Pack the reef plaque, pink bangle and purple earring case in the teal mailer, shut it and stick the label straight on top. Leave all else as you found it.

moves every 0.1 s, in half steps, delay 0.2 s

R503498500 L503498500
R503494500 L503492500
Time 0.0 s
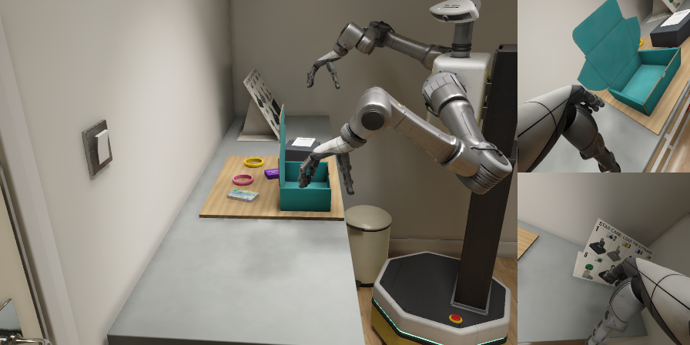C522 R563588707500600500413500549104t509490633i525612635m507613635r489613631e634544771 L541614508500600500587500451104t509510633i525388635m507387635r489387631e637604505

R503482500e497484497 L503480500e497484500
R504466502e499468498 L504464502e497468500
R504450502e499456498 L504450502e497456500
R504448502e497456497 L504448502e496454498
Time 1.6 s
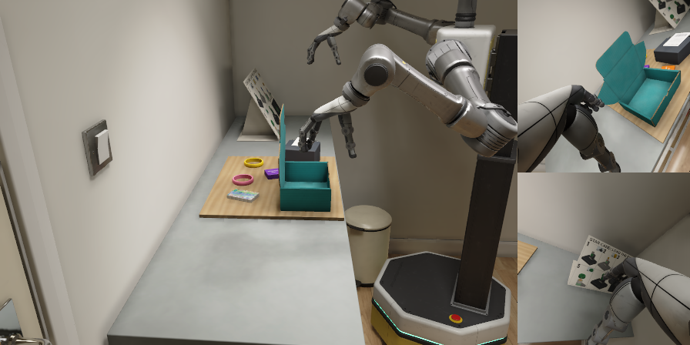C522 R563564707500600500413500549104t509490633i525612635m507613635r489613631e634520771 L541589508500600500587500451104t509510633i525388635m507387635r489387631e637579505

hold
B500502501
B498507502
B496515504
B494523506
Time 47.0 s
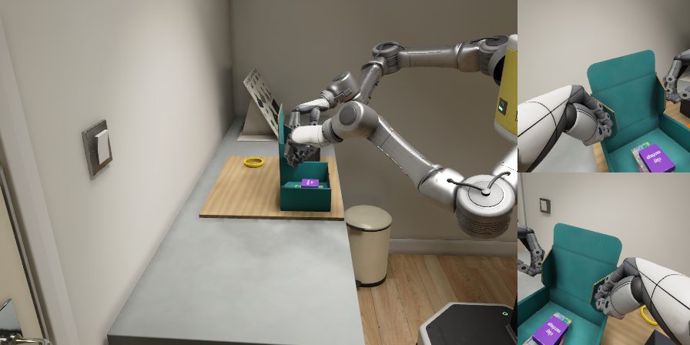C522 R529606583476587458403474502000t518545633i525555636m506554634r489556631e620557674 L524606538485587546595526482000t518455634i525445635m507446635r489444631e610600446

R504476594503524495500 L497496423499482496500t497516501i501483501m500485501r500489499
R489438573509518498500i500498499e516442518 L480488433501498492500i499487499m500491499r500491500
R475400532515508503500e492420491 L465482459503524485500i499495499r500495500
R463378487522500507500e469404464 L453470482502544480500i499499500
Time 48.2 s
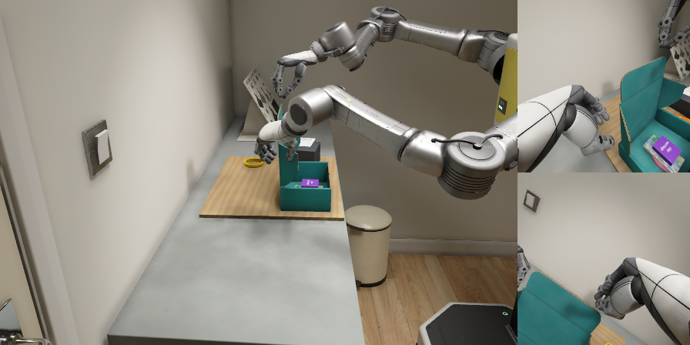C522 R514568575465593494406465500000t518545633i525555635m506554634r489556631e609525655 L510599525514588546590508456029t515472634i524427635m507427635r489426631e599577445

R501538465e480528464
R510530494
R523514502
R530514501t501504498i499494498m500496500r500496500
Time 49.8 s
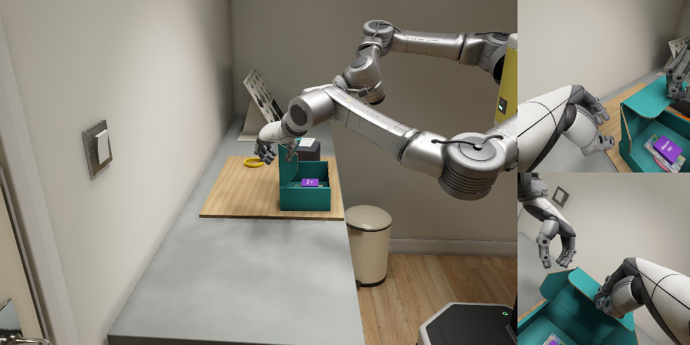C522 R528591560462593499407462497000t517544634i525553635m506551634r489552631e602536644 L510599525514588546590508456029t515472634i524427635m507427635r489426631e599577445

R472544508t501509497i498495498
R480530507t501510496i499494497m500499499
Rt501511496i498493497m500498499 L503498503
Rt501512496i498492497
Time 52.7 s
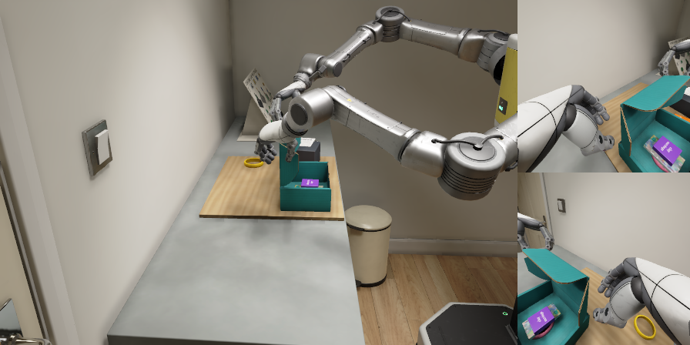C522 R519598598504588453403491476030t515528634i525573635m506574635r489574631e617528668 L510599526514588546590508457029t515472634i524427635m507427635r489426631e599578445

hold
hold
hold
hold
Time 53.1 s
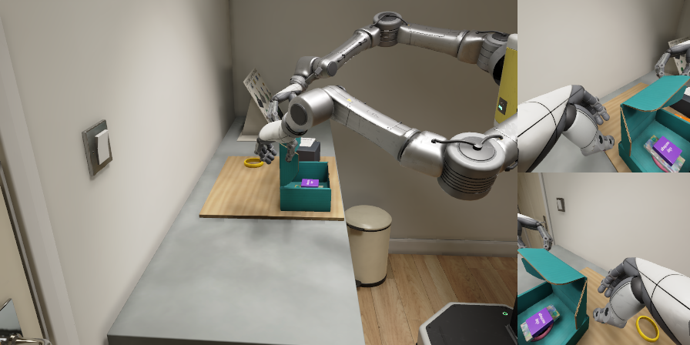C522 R518599598504588452403492476030t515528634i525573635m506574635r489574631e616531667 L510599526514588546590508456029t515472634i524427635m507427635r489426631e599578445

R504500499
hold
hold
hold
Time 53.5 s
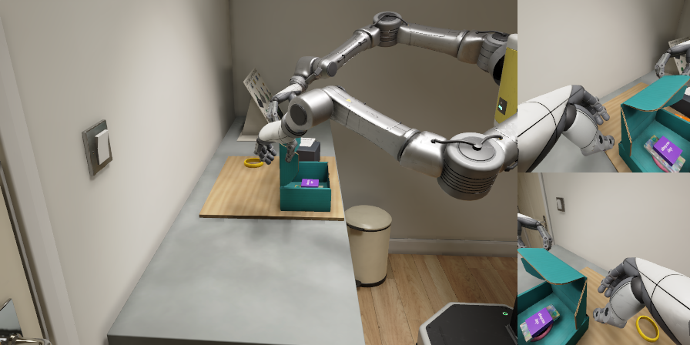C522 R518599598505588452403492476030t515528634i525573635m506574635r489574631e616531667 L510599526514588546590508456029t515472634i524427635m507427635r489426631e599578445

R503498497 L503498503
R500500479 L503498521
R500498460e478490469 L505498540
R502498453 L511498546501502502500
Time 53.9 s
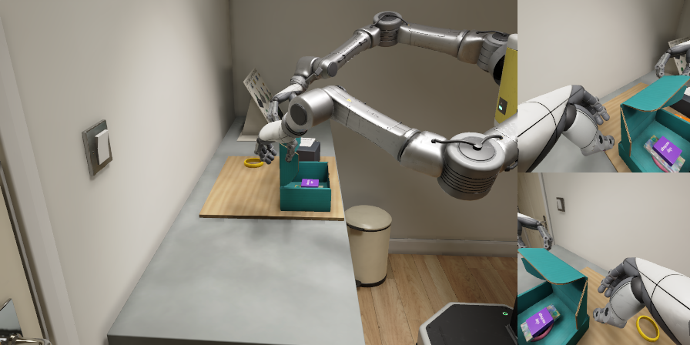C522 R518599598504588452403492476030t515528634i525573635m506574635r489574631e616531667 L510599526514588546590508457029t515472634i524427635m507427635r489426631e599578445

R506496455500502503500 L515498542
R513498463502502506500e488486476 L521498534501500507500
R522498468502500509500e497510500 L528498526501500510500
R534504479502498514500e514552538 L534500513502500514500
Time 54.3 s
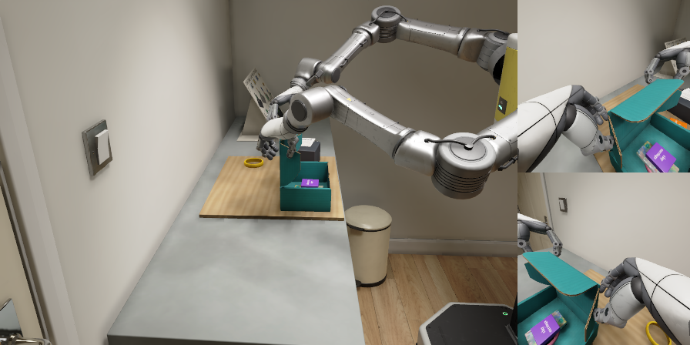C522 R517599589503588452403491476030t515527635i525573635m506574635r489574631e613526661 L512599535514588546589509456030t515472634i524427635m507427635r489426631e598579449

R545508488500498518500t500501499e528590563 L539504503503500519500
R549510495500500524500e533614566 L544508499502500524500
R547510497499500527500 L546510498502500524500e540546473
R547514497499500527500 L547514497504500526500
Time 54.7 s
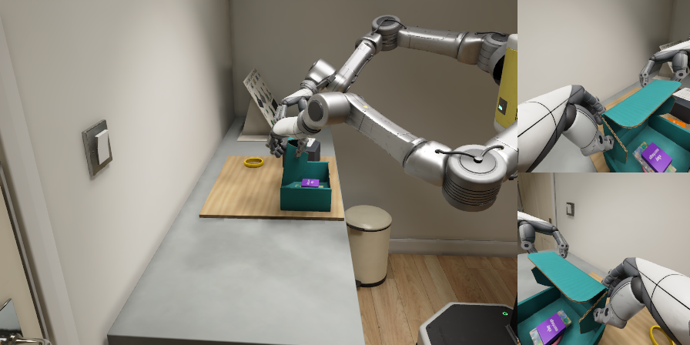C522 R524600585494589454405481475030t515528634i525573635m506574635r489574631e616534668 L518600537503588547588520456030t515472634i524427635m507427635r489426631e602584445

R547524494501500526500 L547524497504500526500
R543522495502500527500 L544524496504500526500i501500500
R544526496502500527500 L544528496502500524500
R543530498503502519500t500503500i500497500r500497500 L543530495497498518500
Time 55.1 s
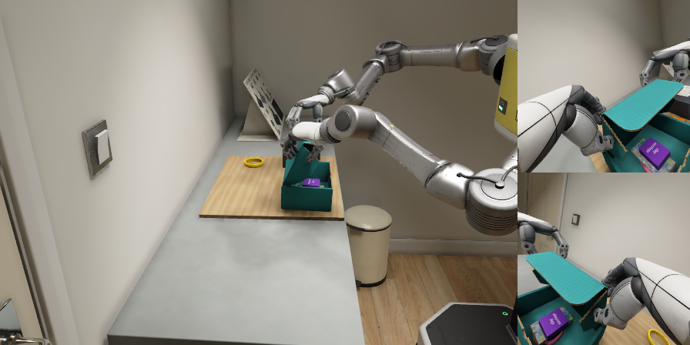C522 R532603584477587456410463475030t515528634i525574636m506574635r489574631e624557678 L527603536486586549582538457030t515472634i524426635m507427635r489426631e611594439

R544534499508504506500t500508499i500495499m500498500r500495500 L543534495491496508500i500501500
R541538499515508493500t501512497i499492498m500497499 L540536495485494495500
R540540497520510480500t500506498i499494498m500498499 L539540496479492484500
R534540497520510475500t500501500i500496499m500499500r500497500e470452486 L533540495475490480500i499502499
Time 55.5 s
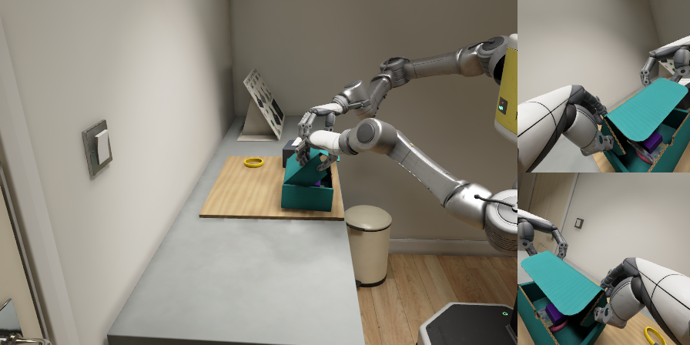C522 R540609584467586461414456475026t515531634i525574636m506573635r489570631e631572681 L535609535476586545579544457031t515472634i526425636m507427635r489426631e621605437

R529540497520508475500t499499501i500498500 L527538498475492480500t500500499
R519530497516504481500 L518528500480494486500
R509514498508502491500t499499500 Li500500501
Rt499498500i500503500m500499500r500506500 Lt500500501
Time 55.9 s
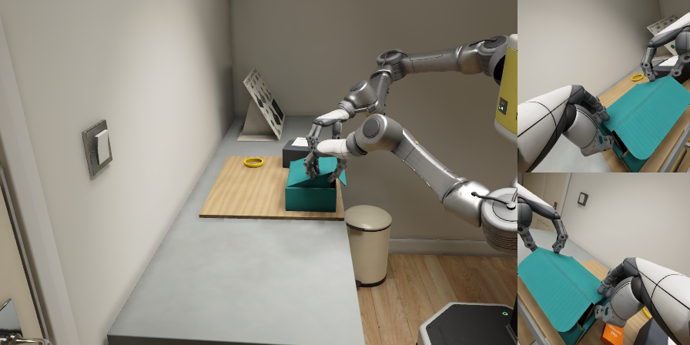C522 R547618584480595475407474476023t516532633i525569635m506573635r489567631e627566679 L542618534486595529586526456030t515472634i525427635m507426635r489426631e620604438

Rr500508500 L503498500i500499500
R503498500 L503498500
R514492498498500504500t499496501i500504501m500502500r500505500 L509492498504504502500
R531482497492502509500t498488501i500512501m500510500r500511501 L518482493511508507500
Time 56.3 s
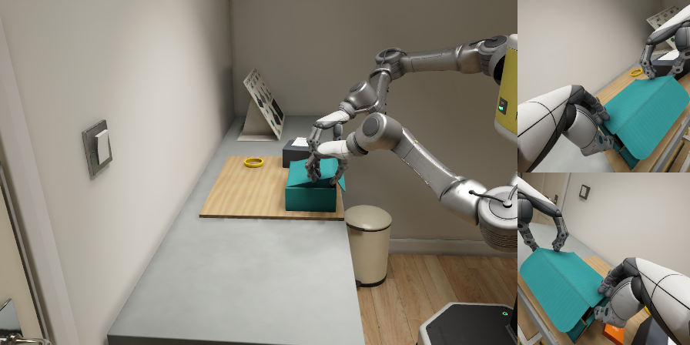C522 R548619584482596477406476476026t515531634i525572635m506574636r489573631e625564678 L542619533487596526587524457030t515472634i525427635m507426635r489426631e618604439

R528472499487500516500t497480500i500519500m500513500r500515501 L513470491516510513500
R505466503481494521500t497481500i500518500m500514500r500515500 L496462495523510517500
R482466507480490523500m500512500r500512499 L476462500524510519500
R471470512481490524500 L466468500523510517500
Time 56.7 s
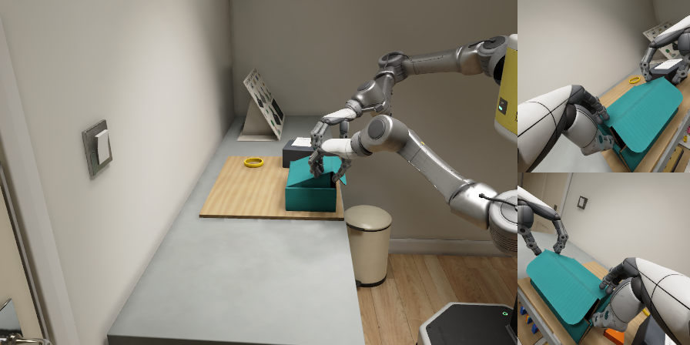C522 R551614583472591469409465477060t512513634i525590636m506587636r489589632e631569682 L543613533481591538582536454030t515472635i525426635m507426635r489426631e623605434

R466470513485492513500 L460466500518508508500
R465468514489494496500e490466501 L457464500510504494500
R459456511496498477500 L462462480502502487500
R457450511504500462500 L471472451497500490500
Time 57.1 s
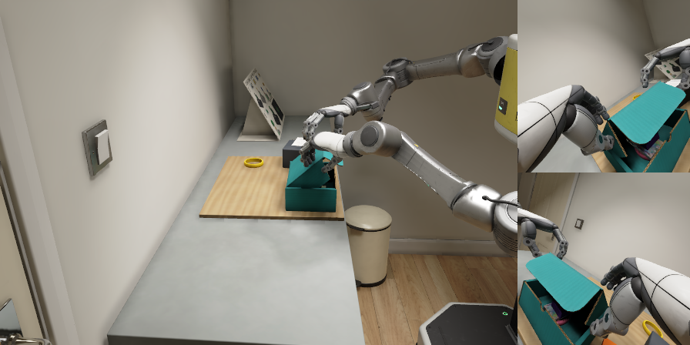C522 R545609585466585459414454477071t511507634i525594636m506594636r489596631e635574684 L536607533478584549576546455030t515472635i525426635m507426635r489426631e623604433

R472440495509512455500 L495478423481502487500
R502432472515528453500 L523478407461506479500
R528446437523540456500e433376413 L541478412452510475500
R535472409530546464500e417408379 L541482431456512480500
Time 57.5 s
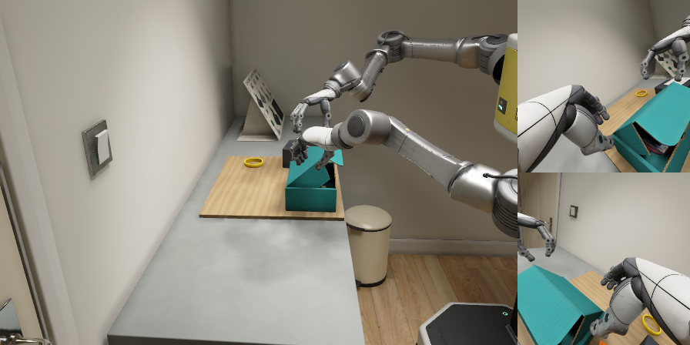C522 R538599585488591461404479481071t511507634i525594636m506595636r489596631e626547680 L532603522488590542580534450030t515472635i525426635m507426635r489426631e619590428

R529494404530540474500 L527490458470508486500
R516506420527528482500 L510496481
R507506449519516489500 L503498497496502498500
R506502479
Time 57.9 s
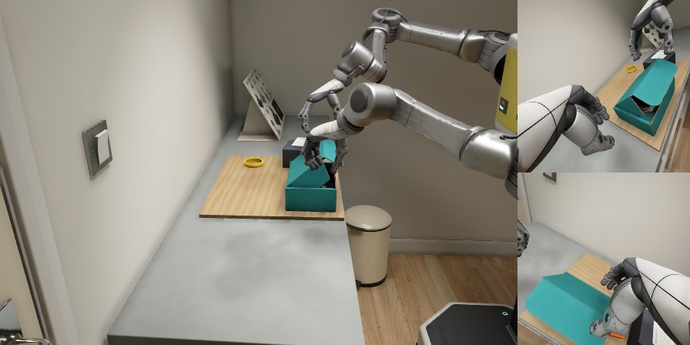C522 R544594567503598482401505510071t511507634i525594636m506595636r489596631e608526654 L539600508501598517579509440030t515472635i525426635m507426635r489426631e618569420

L505496506
R505498503
hold
hold
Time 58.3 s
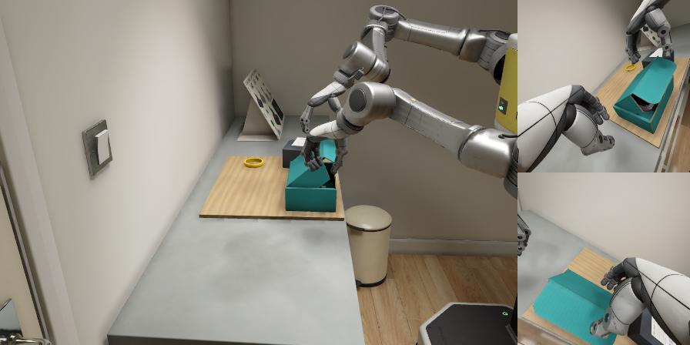C522 R545595565505599485401507513071t511507634i525594636m506595636r489596631e606525649 L539600508502599517579509439030t515472635i525426635m507426635r489426631e617569420

hold
R501498502 L502498499
L503498500
hold
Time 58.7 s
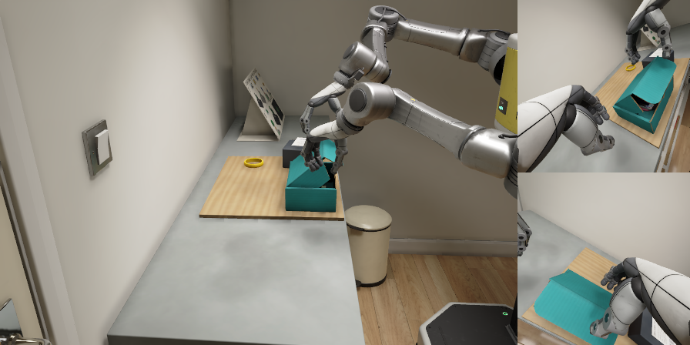C522 R545595564505599486401507513071t511507634i525594636m506595636r489596631e606525649 L539600508502599517579509439030t515472635i525426635m507426635r489426631e618569420

L503498503
R501498502
R504504502i500499500m500498500r500498500
R513530502502500509500t501503500i500496500m500494500r500495500
R521554503502500517500t501506500i500492500m500491500r500491500
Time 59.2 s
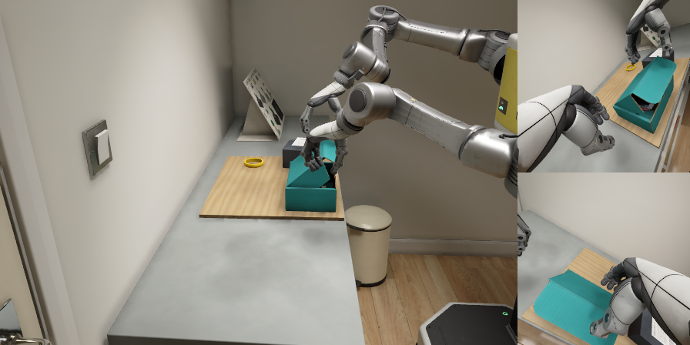C522 R544595564505599485401507513071t511507634i525594636m506594636r489595631e606525649 L539601508502599517579509439030t515472635i525426635m507426635r489426631e618569420

R523554502501500520500t502509500i500490500m500490500r500490500e494546508
R517538501501500523500t502509500i500489500m500489500r500489500
R513526500504500526500t502509500i500495500m500494500r500495500
R511522501503500531500t501508500i500495500m500499500r500495500
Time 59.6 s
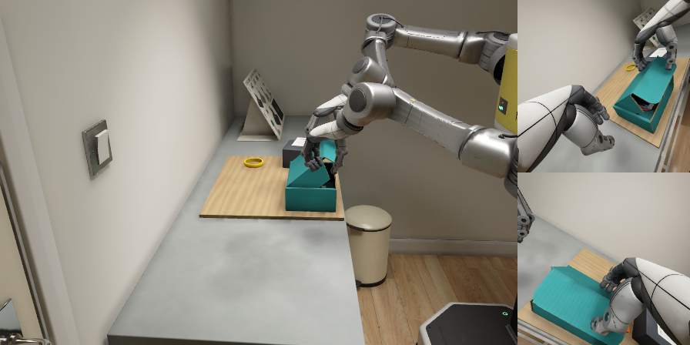C522 R547604565494599487401495513054t513514634i525585636m506584636r489585631e605532650 L539600508502599517579509439030t515472635i525426635m507426635r489426631e618569420

R507522499504500536500t501503500i500497500
R501524502504500536500t500500499i500499500m500499500r500497500e492552494
R497526503503500534500t500506499i500496499m500495499r500495500e492546488
R494524502503500529500t500507499i500496499r500494500e494546490
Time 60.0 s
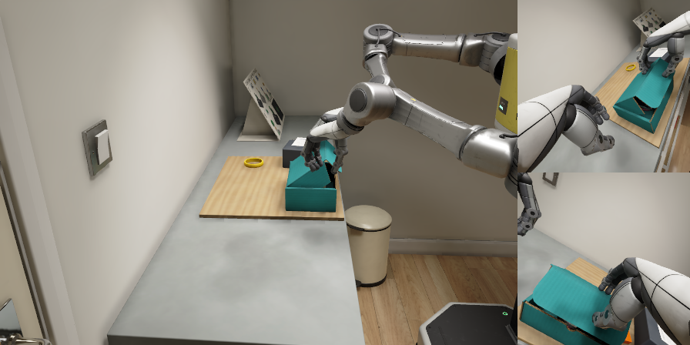C522 R548609564471595490405472512043t514521634i525579636m506581636r489579631e604541650 L539600508502599517579509439030t515472635i525426635m507426635r489426631e618569420

R491520502503500521500t500507499e496538493 Le495504504
R490518503502500514500t500507499i500498500m500498500r500499500
R494514502500500513500t500506499i500498500m500498500r500499500
R500516503500500513500m500497500
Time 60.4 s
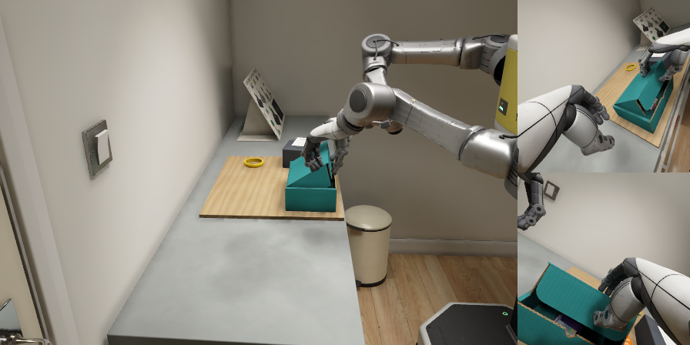C522 R545613564454588492412455511036t514524634i525575635m506577635r489574631e603549648 L539600508502599517579509439030t515472635i525426635m507426635r489426631e617570420

R504518505503500513500t500506500i500498500
R507520502503500513500t500505500
R511522501500500513500t500504500m500499500
R513518502t500502499i500501500
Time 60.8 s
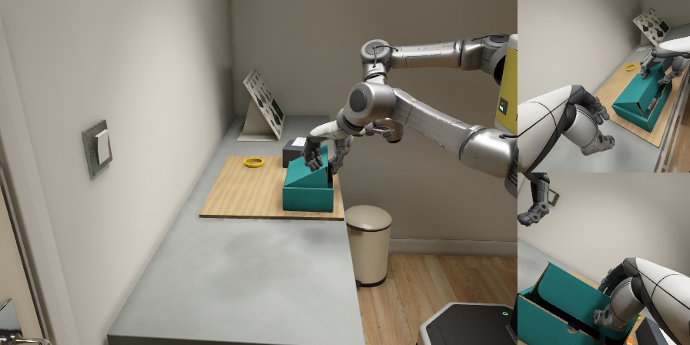C522 R545616564446584493416447510034t514525634i525574635m506575635r489574631e602554647 L539600508502599517579509439030t515472635i525426635m507426635r489426631e618570420

R507510502498502486500e499490498
R503504503496502461500t500501500m500499500e502462511
R500500503494500444500
R498502504492500436500t500502500i500501500e505438515
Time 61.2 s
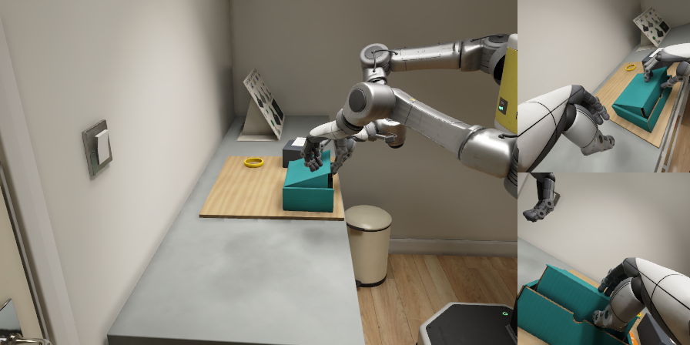C522 R547619564448585493415449511036t514523634i525575635m506576635r489574632e602557647 L539600508502599517579509439030t515472635i525426635m507426635r489426631e618569420

R498504504491500434500t500501500
R500506503492500438500t500501500i500502501m500501500r500505500
R501508502494500453500
R501510502495500470500t500499500i500502500e495478485
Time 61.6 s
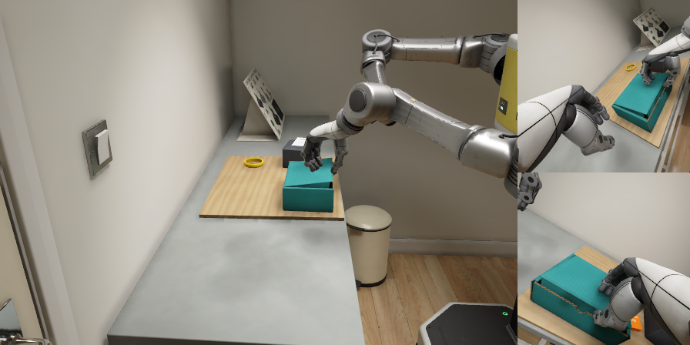C522 R548621564490599487401492513036t514524634i525576635m507577636r489574631e603545649 L539601508502599517579509439030t515472635i525426635m507426635r489426631e618569420

R504514502497500484500e497492490
R504514502e496506493
Re497514497
hold
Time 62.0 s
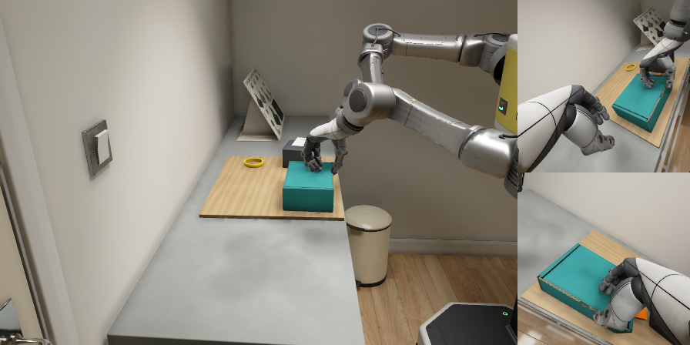C522 R549623564510598484402512512038t514524634i525578635m507578635r489579632e603540648 L539601508502599517579509439030t515472635i525426635m507426635r489426631e618569420

Rm500501500
hold
Lt499508499i500495500m499496500r500496500
R503502503 Lt498512500i499493501m499494501r500494501
Rm499501501 Lt498515501i499493501m499493502r500494501
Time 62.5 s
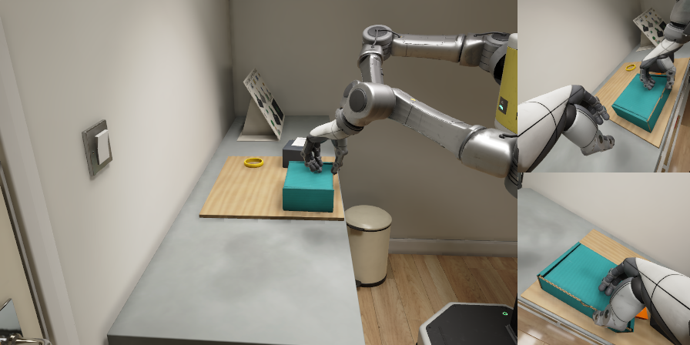C522 R549623564510598484401512513038t514524634i525578635m507578635r489578631e602541648 L539601508502599517579509439030t515472635i525426635m507426635r489426631e618569420

Lt498514501i499493501m500493502r499494501
Rr499500500 Lt497516499i500493500m499493501r499493501
Lt498516498i500493500m499493501r499493501
Lt498515498i500493500m500493501r499493501
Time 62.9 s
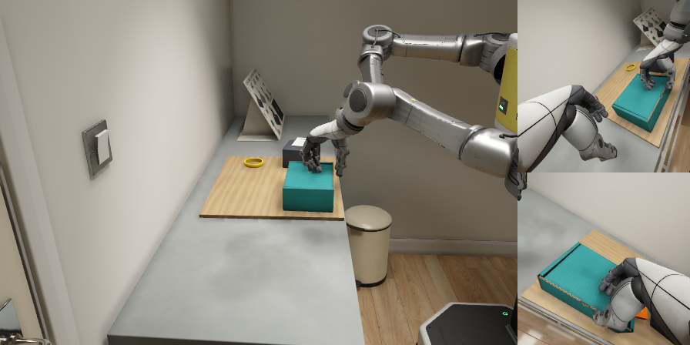C522 R549623564510598484401512512038t514524634i525578635m506577635r489578631e603541648 L539600508502599517579509439057t512490635i524417636m506417637r488418632e618569420

Rm500501502 Lt498510499i500493500m500493501r499493500
Rm500502502 Lt499508499i500493500m500493501r500493500
Lt499509498i500493500m500493501r500493500
Lt499510496i501493499m500493500r500493500
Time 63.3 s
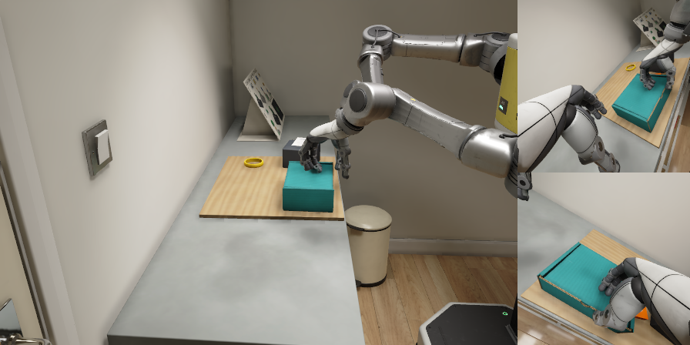C522 R549623564510598484401512512038t514524634i525578635m506577635r488578631e603541648 L539600508502599517579509439083t509507633i524407636m505408638r487409633e618569420

Lt499511496i501493499m500493500r499493500
Lt499511496i501493499m500493500r499493499
Lt499508496i500493499m500493500r500493499
Rm500503501 Lt499506497i500493499m500493500r500493499
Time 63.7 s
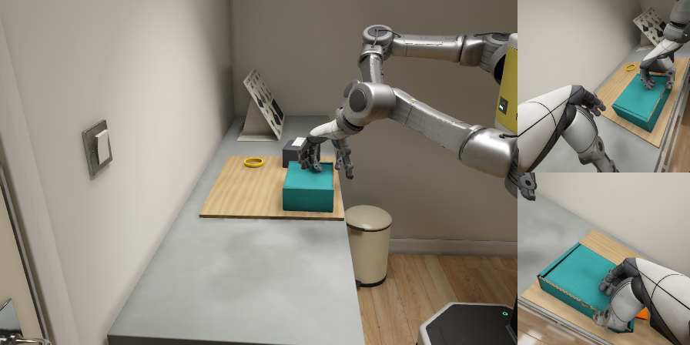C522 R549623564510598484401512512038t514524634i525578635m506577635r488578631e603541648 L539600508502599517579509439104t507521629i525397635m505398639r487399633e618569420

L503496503i500493498m500493499r500493499
L504496505t499505497i501493498m500493499r500493499
Lt499506497i501493498m500493499r500493498
Li501493498m500493499r499493498
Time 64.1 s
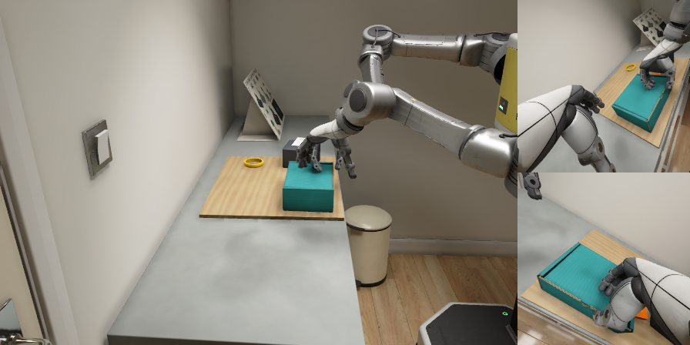C522 R549623564510598484401512512038t514524634i525578635m506577635r488578631e603541648 L539600508502599517579509439104t507527626i525388633m505389638r487389632e618569420

Li500493498m500493499r499493498
Rr501499500 Lt499507496i501489496m500488497r499489496
R502484506t501504500i500496500m500497500r501496500 Lt499508495i501483491m500481493r499482492
R503456510501498502500t501505500i500495500m500495500r500495500 Li501485491m500481492r499483492
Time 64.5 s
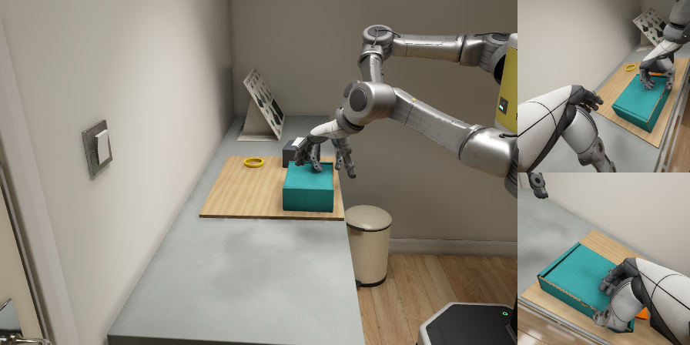C522 R549623564510598484401512512038t514524634i525578635m507577635r488578631e603541648 L539600508502599517579509439104t507525627i526380631m505381637r486381630e617569420

R499442535503484513500t501505500i500495500r500495500 Li501488492m500482491r499487493
R494452573507466526500t501504500i500495500m500495500r500496500e544476579 Lm500483490r500493496
R491466603504454536500t500506499m500499500e564494606 Lm500487492r500496498
R490476614503450540500t502518495i499490497m500495498 Lm500491494
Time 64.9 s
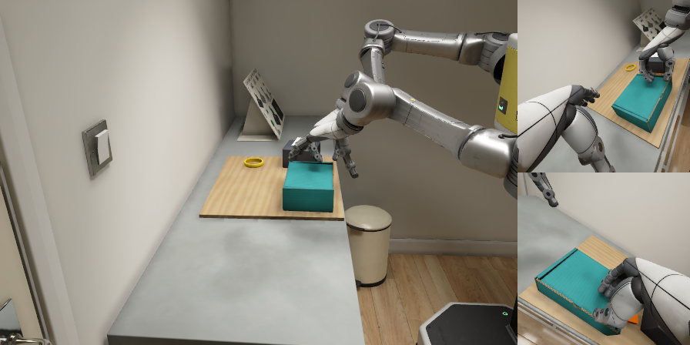C522 R548615569505599487400506505028t515529634i525573635m506573635r489573631e605537651 L539600508502599517579509439104t506532623i527361621m505357627r485362620e617569420

R490482617498450541500t500499500i500499500m500499500 Lm500494496
R488482615495450541500t500506499i500496499m500497500
R490486617491450539500t498491502i501505501m500502501
R491490621486450539500i500503501
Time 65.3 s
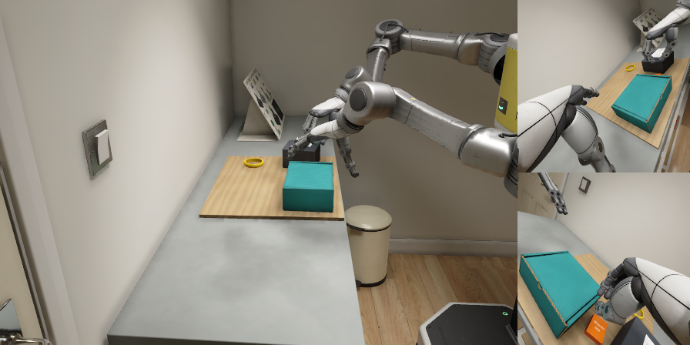C522 R544610592481597486407478470015t516537632i524567634m507569635r489571631e621538675 L539600508502599517579509439104t506532623i527360620m505344619r485359619e618569420

R493500627482450534500
R494512631479450531500
R495520633475450526500
R495526633473450521500
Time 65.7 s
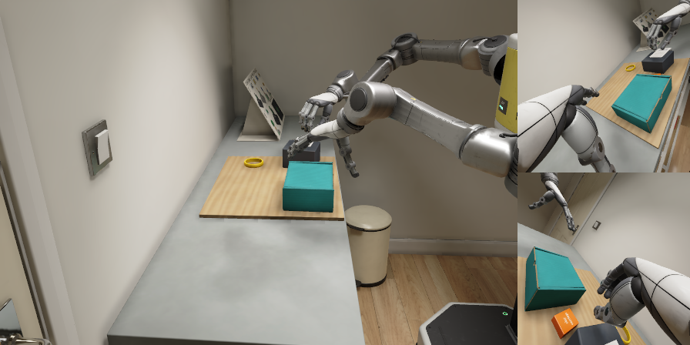C522 R542608616465588467432452444023t515531634i525570636m507571635r489571631e643552693 L539600508502599517579509439104t506532623i527360620m505343618r485359619e618569420

R497526619473454518500
R498526605475460514500
R497528589478466508500
R498534562485472505500
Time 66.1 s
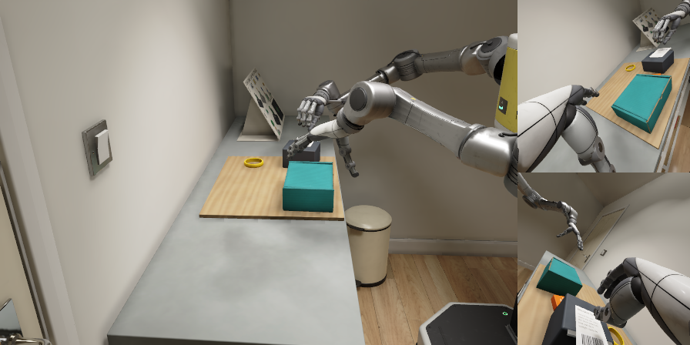C522 R541612641468574441462433436023t515531634i525570636m507571635r489571631e648568694 L539600509502599517579509439104t506532623i527360620m505343618r485359619e617569420

R500538531491480502500
R503528510
R503510500500496500500
hold
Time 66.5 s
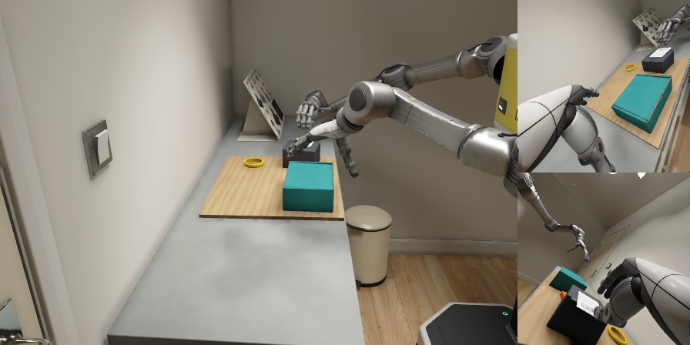C522 R541619652477566429476425438023t515531634i525570636m506571635r489571631e635579682 L539600509502599517579509439104t506532623i527360620m505343618r485359619e617569420

hold
hold
hold
L500500497
